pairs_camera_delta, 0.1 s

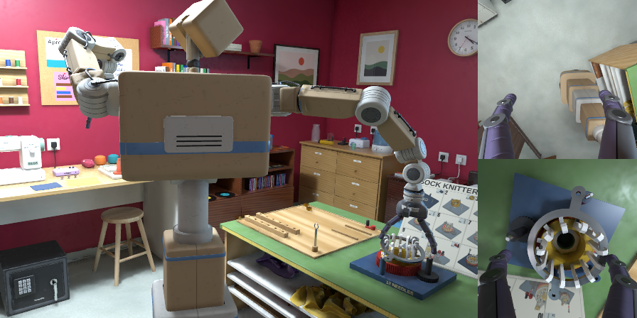R 543 273 1267, -4 98 19, -78 -15 61, 126, tips 0 -79 143, 0 84 142. L -524 -135 1570, -3 98 18, 97 -2 25, 126, tips 0 75 146, 0 -74 147. Base. Camera 1380, 2 -98 -19

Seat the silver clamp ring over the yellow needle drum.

R: position x=+1 y=+4 z=-1 rotation rx=+1.9 ry=-0.1 rz=+0.7 thumb thumb_x=+0 thumb_y=+0 thumb_z=+0 index index_x=+0 index_y=-12 index_z=+5 | L: position x=+0 y=+0 z=+0 rotation rx=+0.1 ry=+0.0 rz=+0.1 | base forward=+0 left=+0 turn_left=+0.0
